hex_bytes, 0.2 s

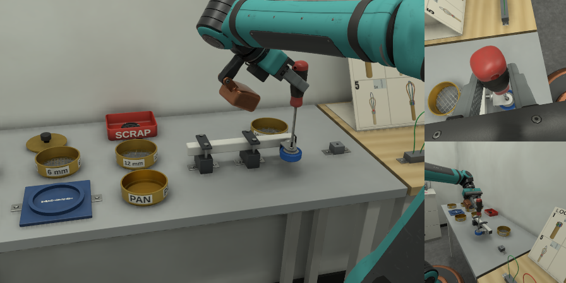R 190 352 964, 73 62 27, 36 -1 -93, 33. Camera 576, 1 46 89, 100 -2 0

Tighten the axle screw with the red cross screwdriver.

88A8027C584780B7E0CAB
